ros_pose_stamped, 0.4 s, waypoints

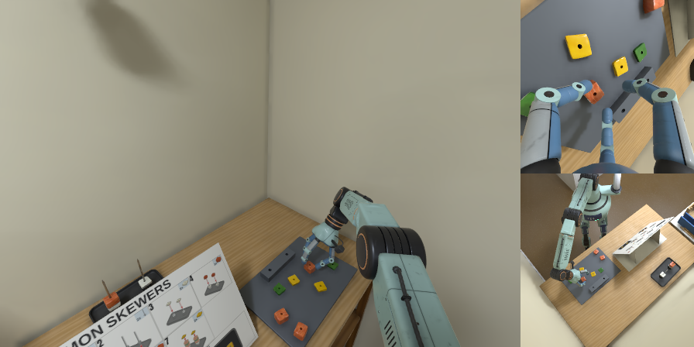R 619 -110 68, -12 51 -85, 56 74 36, 52, tips 0 -34 146, 29 17 146, -30 17 147. Base. Camera 58 191 738, 87 -19 -47, -21 -98 0
pose: {position: {x: 0.6194, y: -0.1103, z: 0.0678}, orientation: {x: -0.271, y: -0.923, z: -0.236, w: 0.136}}
gripper: {position: 0.0518}
thumb: {thumb_x: 0.0000, thumb_y: -0.0337, thumb_z: 0.1464}
index: {index_x: 0.0291, index_y: 0.0167, index_z: 0.1462}
middle: {middle_x: -0.0299, middle_y: 0.0171, middle_z: 0.1466}
base: {forward: 0.0000, left: 0.0000, turn_left: 0.000}

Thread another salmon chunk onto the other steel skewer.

pose: {position: {x: 0.6195, y: -0.1086, z: 0.0394}, orientation: {x: -0.256, y: -0.927, z: -0.239, w: 0.131}}
gripper: {position: 0.0515}
thumb: {thumb_x: 0.0000, thumb_y: -0.0336, thumb_z: 0.1464}
index: {index_x: 0.0292, index_y: 0.0167, index_z: 0.1462}
middle: {middle_x: -0.0297, middle_y: 0.0169, middle_z: 0.1465}
